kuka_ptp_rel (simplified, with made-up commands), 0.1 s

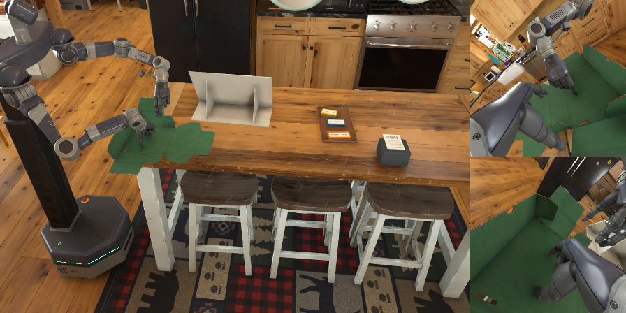R joints 25 53 -65 71 78 -76 -57, 505 -28 16, 0 1 -100, 1 100 1, 48, tips 16 4 124, 15 90 125, 6 43 72, -10 41 64, -22 39 58. L joints 40 79 -89 68 122 -61 -65, 559 108 107, 3 -20 -98, -17 96 -20, 96, tips 15 11 123, 24 -104 125, 7 -105 125, -10 -40 66, -22 -39 60. Torso joints 657. Base. Camera 1146 -1554 1170, -10 78 -62, 99 11 -2

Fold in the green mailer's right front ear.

R: PTP_REL {A1 2.29, A2 0.07, A3 1.00, A4 4.20, A5 0.05, A6 -1.43, A7 2.91}
R: GRIP(50.7)
R: SET_thumb({thumb_x -0.3, thumb_y -1.1, thumb_z -0.3})
R: SET_index({index_x -0.2, index_y 1.1, index_z 0.0})
R: SET_middle({middle_x 0.0, middle_y 0.0, middle_z 1.0})
L: PTP_REL {A1 0.66, A2 3.06, A3 -3.23, A4 7.11, A5 -4.61, A6 5.88, A7 11.03}
L: GRIP(76.5)
L: SET_index({index_x -0.1, index_y 1.7, index_z 0.2})
L: SET_middle({middle_x 0.0, middle_y 1.9, middle_z 0.1})
